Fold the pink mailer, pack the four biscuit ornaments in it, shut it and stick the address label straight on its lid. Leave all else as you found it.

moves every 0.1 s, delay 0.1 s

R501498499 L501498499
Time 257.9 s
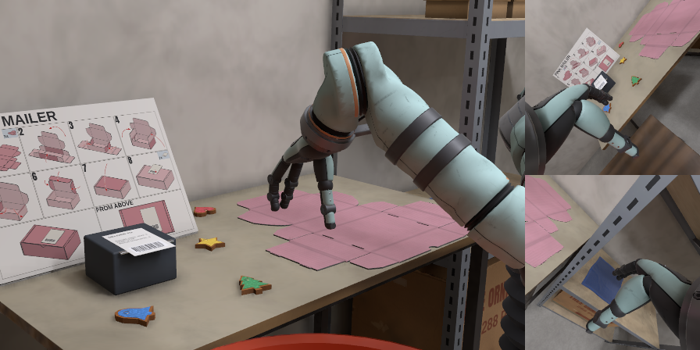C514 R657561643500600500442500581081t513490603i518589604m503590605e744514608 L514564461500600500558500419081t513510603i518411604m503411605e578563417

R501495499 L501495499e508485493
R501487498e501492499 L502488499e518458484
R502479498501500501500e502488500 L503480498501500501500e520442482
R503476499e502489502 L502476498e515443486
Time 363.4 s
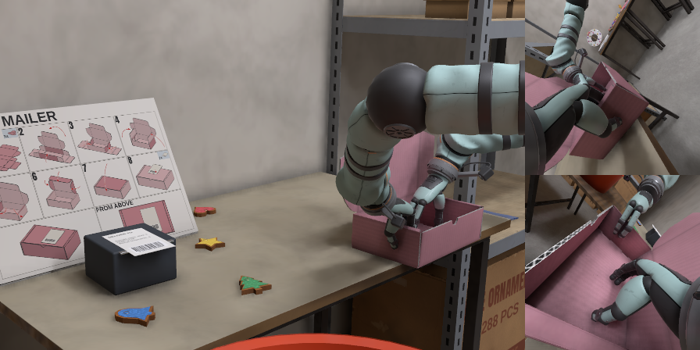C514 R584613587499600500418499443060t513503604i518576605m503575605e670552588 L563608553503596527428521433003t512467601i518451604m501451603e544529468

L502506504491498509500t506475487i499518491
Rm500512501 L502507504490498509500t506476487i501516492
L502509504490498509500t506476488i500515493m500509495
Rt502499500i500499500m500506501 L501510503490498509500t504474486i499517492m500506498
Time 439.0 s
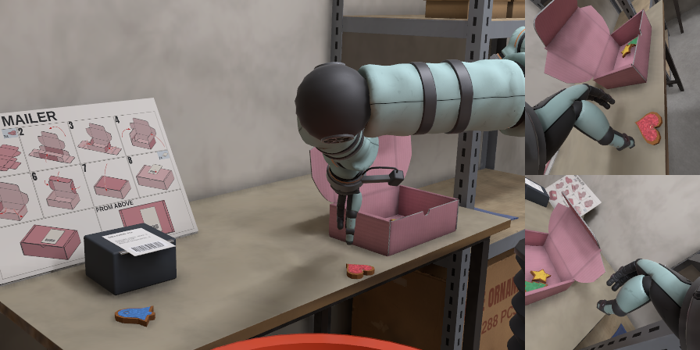C514 R609559629478598500410480539029t513518604i518560605m503560605e712509615 L540599541500600500495500400066t513500605i518422605m503421605e522528451

L505500495i500499500
hold
hold
L500511500t500501500i500499500m500499500
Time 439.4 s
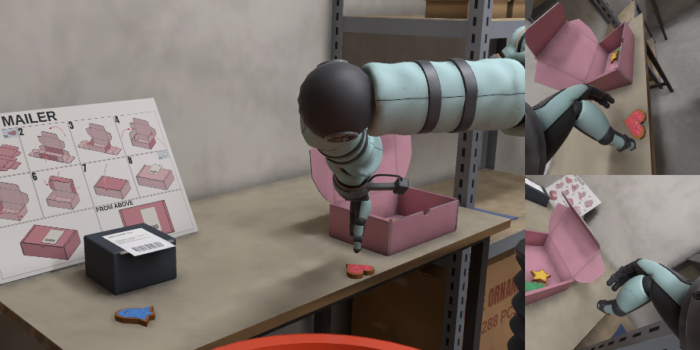C514 R609559629478598500410480539029t513518604i518560605m503560605e712509615 L542600538500600500486500401070t513502604i518420605m503419605e522527449

L500523499
L501524499
L501520499t500498500i500501500m500501500
L501517499t500495501i500502501
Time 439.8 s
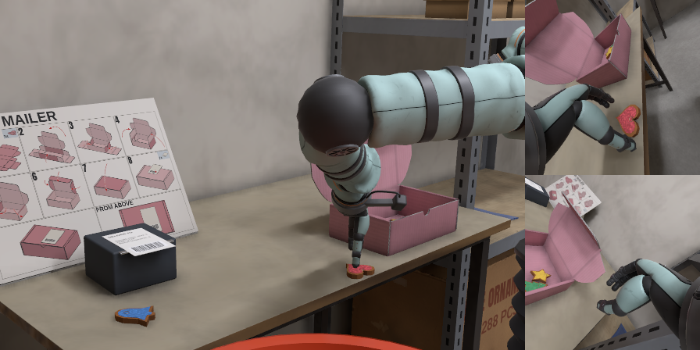C514 R609559629478598500410480539029t513518604i518560605m503560605e712509615 L542608538500600500486500401072t513503604i518419605m503419605e522532451

L501514499t500499500i500501500
L501507499t500497500i500502500m500501500
Lt500494500i500504500m500502500
L500501499t500489501i500507501m500504501
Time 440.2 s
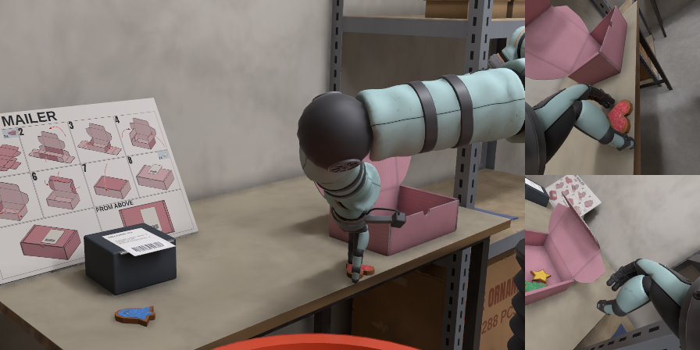C514 R609559629478598500410480539029t513518604i518560605m503560605e712509615 L542614538500600501486500401068t513500605i518420606m503420605e522537451

Lt500489500i500507500m500505500
hold
Lt500491500m500504500
Lt500490500i500506500m500504500
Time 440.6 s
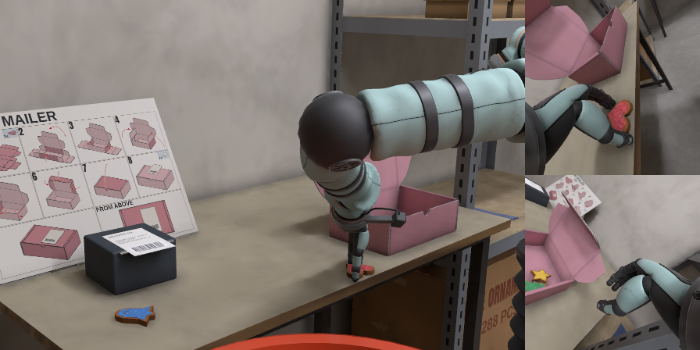C514 R609559629478598500410480539029t513518604i518560605m503560605e712509615 L542614538500600500486500401058t513495605i518425606m503423605e522537451

Li500506500m500505500
Lt501490499i500506500
L501491500500498500500t501490499i500506500m500503500
L501472502500495500500t501490499i500507500m500504500
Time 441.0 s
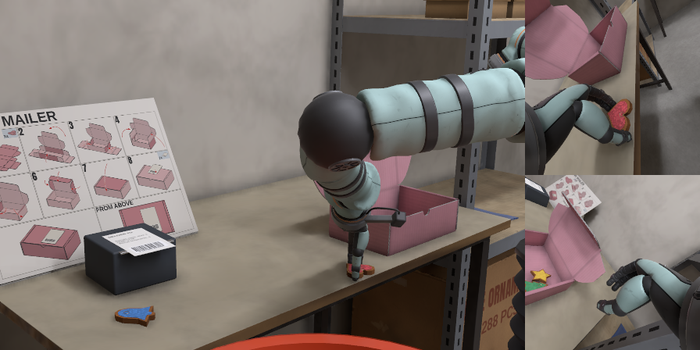C514 R609559629478598500410480539029t513518604i518560605m503560605e712509615 L542613537500600500486500401047t513489605i518429606m503428605e522536451

L502460508501490500500t500491499i500508499m500506500
L505465515500485500500i499509499
L506473522500483500500t500490499
L506478527500482500500
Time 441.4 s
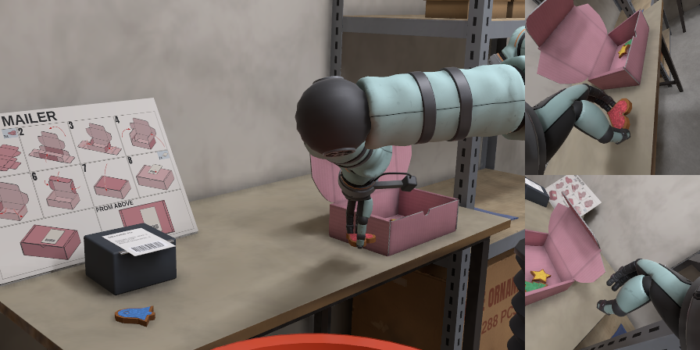C514 R609559629478598500410480539029t513518604i518560605m503560605e712509615 L543599543500600500504500400044t513488605i518431605m503431605e522532452

L507482529500482500500
L508484530500482500500
L510486531500482501500
L511489531501483501500e503504545
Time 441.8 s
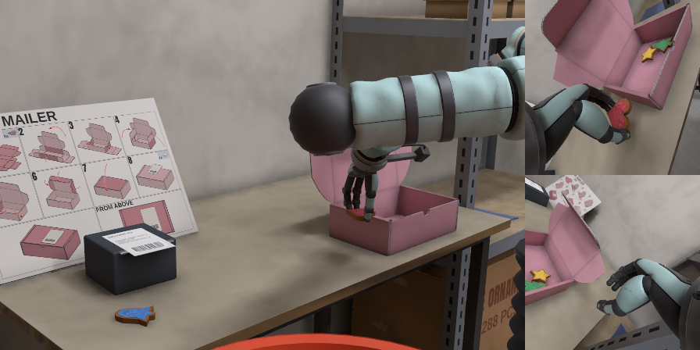C514 R608559629478598500410480539029t513518604i518560605m503560605e712509615 L546592556500600499532499405044t513488605i517431605m503431605e520535466

L513494530501483500500
L515498530500482500500
L515507527500483501500
L512519523500484501500
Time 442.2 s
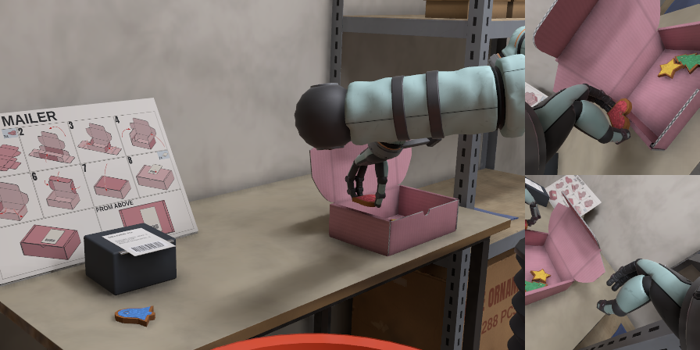C514 R609559629478598500410480539029t513518604i518560605m503560605e712509615 L552591570500600500556499417044t513488605i517431605m503431605e523538486

L508532515501488500500
L504543505501495500500
L501537499
L500518498
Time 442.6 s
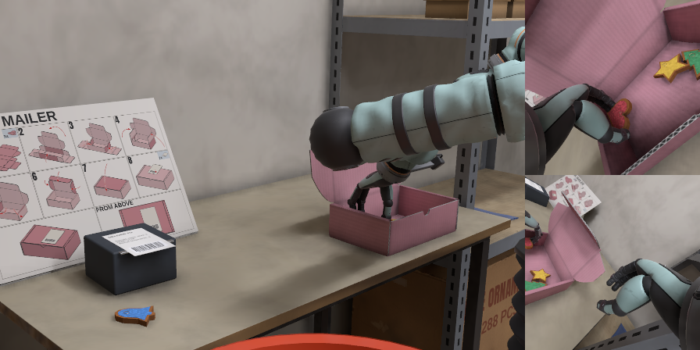C514 R609560629478598500410480539029t513518604i518560605m503560605e712509615 L555606576500600500567500426044t513488605i517431605m503431605e529548497

hold
hold
hold
hold
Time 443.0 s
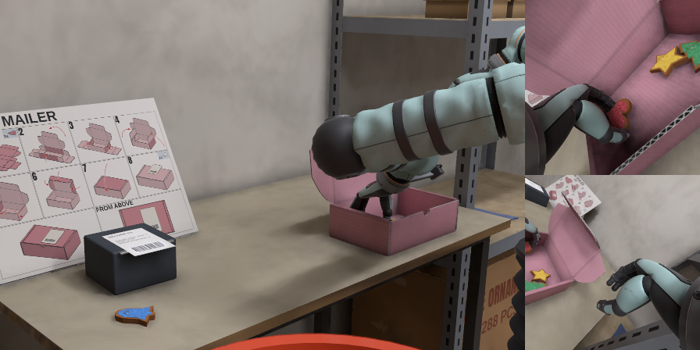C514 R609559629478598500410480539029t513518604i518560605m503560605e712509615 L555609576500600500567500425044t513488605i517431605m503431605e530551497

L500499498
L499500497
hold
hold
hold
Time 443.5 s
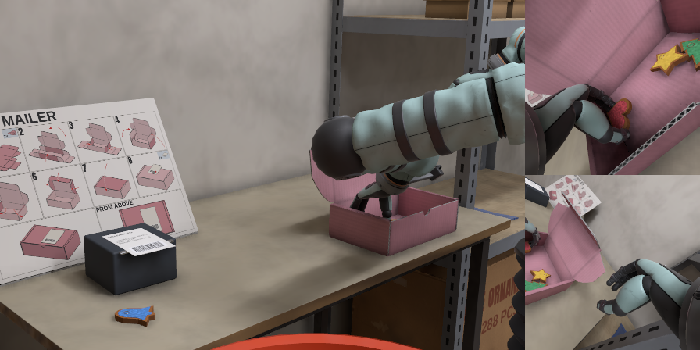C514 R609559629478598500410480539029t513518604i518560605m503560605e712509615 L554609576500600500567500425044t513488605i517431605m503431605e530551496

L500500499
L500502499
L501503499
L501504499
L500504498
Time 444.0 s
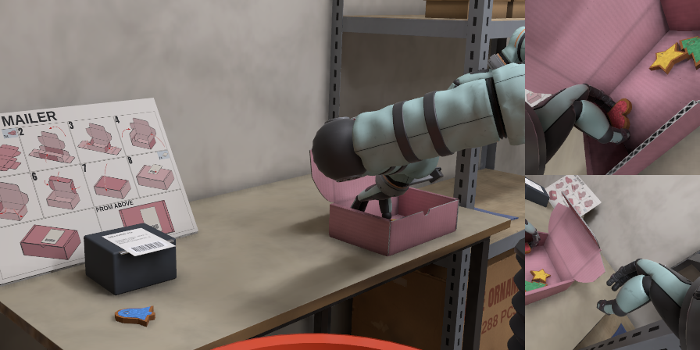C514 R609559629478598500410480539029t513518604i518560605m503560605e712509615 L555610576500600500567500425044t513488605i517431605m503431605e530552496

L500504498
L500504499i501507499
L500502499t500495500i500503500m500502500
L500500499t500501500i499500500m500499500
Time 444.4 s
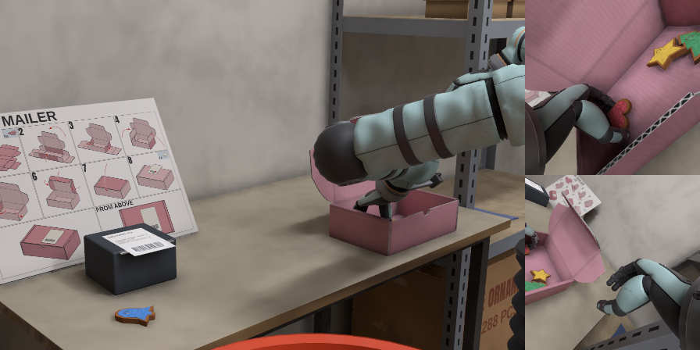C514 R609559629478598500410480539029t513518604i518560605m503560605e712509615 L555613575500600500567500425044t513488605i517432605m503431605e530553496

Li499499500
Lt500502500i500498500m500498500
Lt500502500i500497500m500497500
Lt500504500i500497500m500495500
